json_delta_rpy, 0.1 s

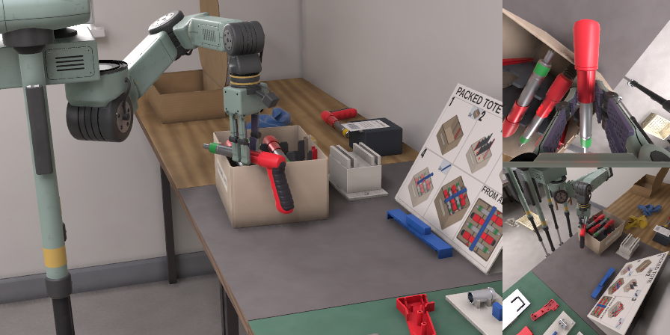R 524 -79 163, 0 0 -100, -86 -52 0, 27. Base. Camera 102 -1728 695, 24 92 -32, 96 -26 -4

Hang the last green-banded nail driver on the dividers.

{"arm": {"position": {"x": 0.0, "y": 0.0, "z": 8.0}, "grip": 0.00}}
